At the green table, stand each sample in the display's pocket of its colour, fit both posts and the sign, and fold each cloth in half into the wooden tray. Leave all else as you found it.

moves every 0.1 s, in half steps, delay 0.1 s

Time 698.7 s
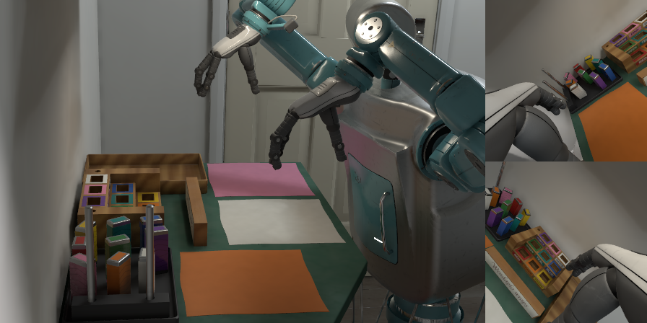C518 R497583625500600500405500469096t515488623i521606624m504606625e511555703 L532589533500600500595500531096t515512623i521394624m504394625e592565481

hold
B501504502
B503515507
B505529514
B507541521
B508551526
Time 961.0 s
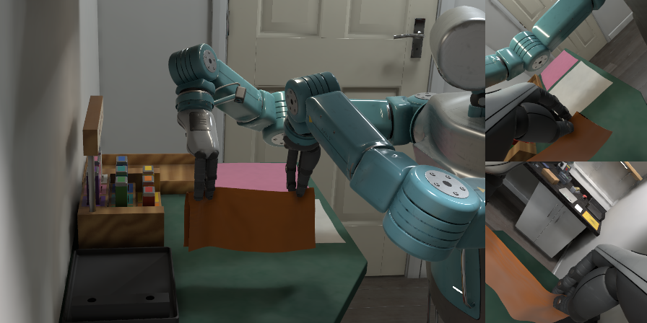C518 R489607537500600500512500401000t514538623i523547625m504557623e525593605 L530607540500600500512500401000t517442620i521430625m504437625e562580455

R498480521500508500500 L499482517500502500500
R498472530500510500500 L499474522
R498468536500512500500 L498468525500502500500
R496464540500514500500 L498464530500504500500e489474530
R495464541500514500500 L499464532e490470533
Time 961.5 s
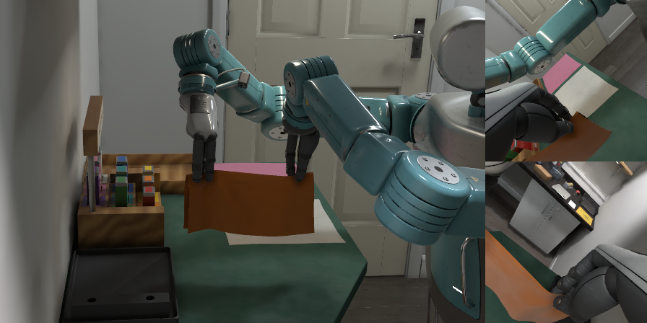C518 R488601544500600500504500400000t514538623i523547625m504557623e525591610 L530601545500600500510500401000t517442620i521430625m504437625e560576459

R495464541500514500500 L497464532500502500500
R497464538500512500500e502480531 L498466530501502498500
R497470532500510500500 L498472525500504500500
R497478523500508500500 L499480517
R497486516500506500500 L500486511
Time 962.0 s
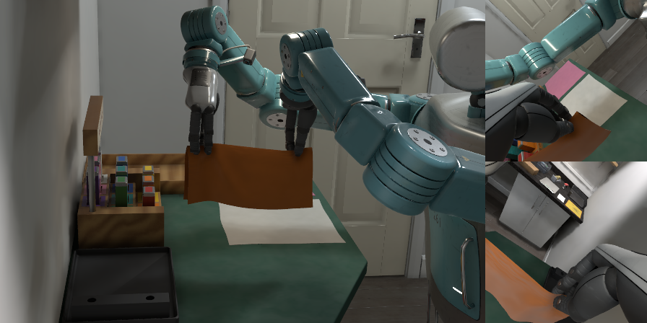C518 R487592553500600500492500400000t514538623i523547625m504557623e525587617 L529592553500600500507500400000t517442620i521430625m504437625e557570468

hold
R499498502 L499498502
hold
hold
hold
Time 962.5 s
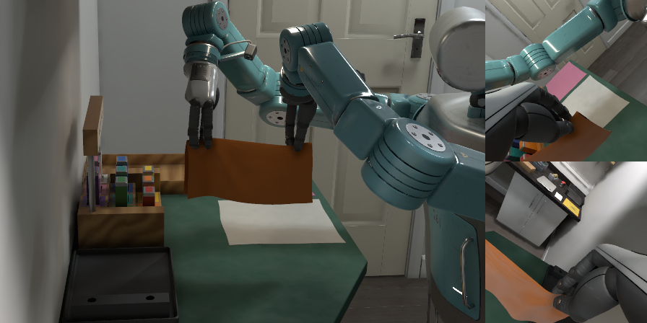C518 R487591555500600500491500400000t514538623i523547625m504557623e525586619 L529591554500600500507500400000t517442620i521430625m504437625e557569470

hold
hold
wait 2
B500496500
B501488501
L501500503 B502479503
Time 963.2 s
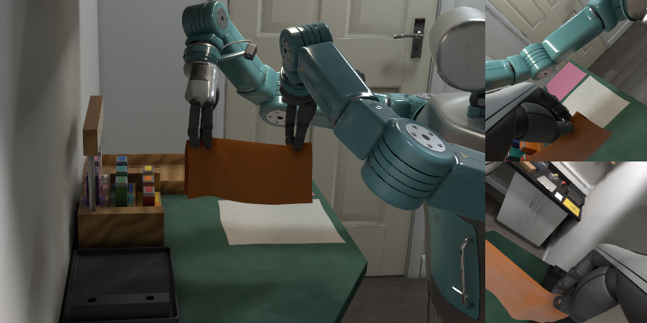C518 R487591555500600500491500400000t514538623i523547625m504557623e525586619 L529591554500600500507500400000t517442620i521430625m504437625e557569470

B503471504
B504463504
B505456505
B505450505
B505445506
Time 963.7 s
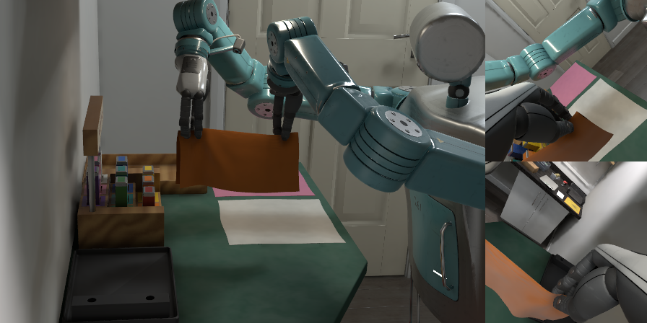C518 R481591572500600500492500400000t514538623i523547625m504557623e519586634 L523591571500600500509500400000t517442620i521430625m504437625e553569486

B506440507
B507436508
B507433508
B507432507
B507431507
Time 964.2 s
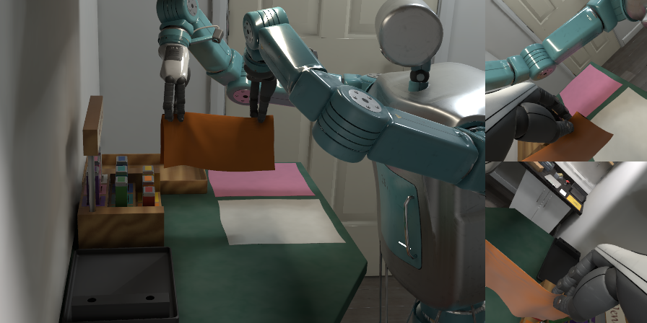C518 R471591601500600500495500400000t514538623i523547625m504557623e507586663 L513591602500600500512500401000t517442620i521430625m504437625e545569515

B507432508
B507433508
B506436507
B506439507
B506443507
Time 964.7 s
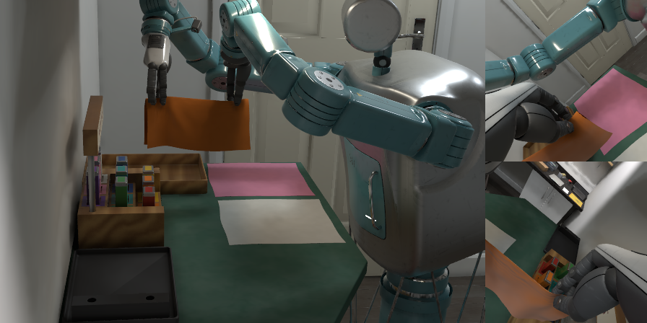C518 R458591631500600500498500400000t514538623i523547625m504557623e493586695 L501591633500600500514500401000t517442620i521430625m504437625e535569548

B505449506
B504455505
B504462504
B503470503
B502478503
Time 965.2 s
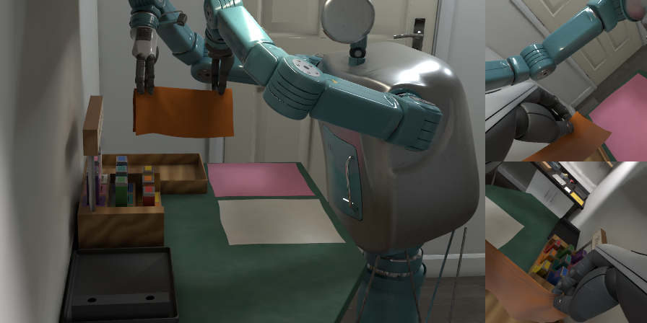C518 R449591652500600500500500400000t514538623i523547625m504557623e482586717 L492591655500600500516500401000t517442620i521430625m504437625e527569572

B501486502
B501494501
hold
hold
hold
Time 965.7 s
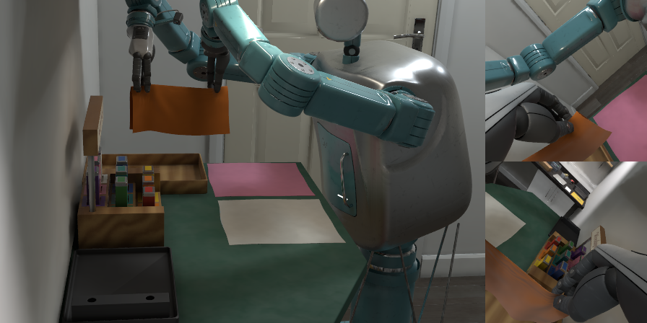C518 R448591656500600500500500400000t514538623i523547625m504557623e479586723 L490591659500600500517500401000t517442620i521430625m504437625e525569578

hold
hold
hold
hold
hold
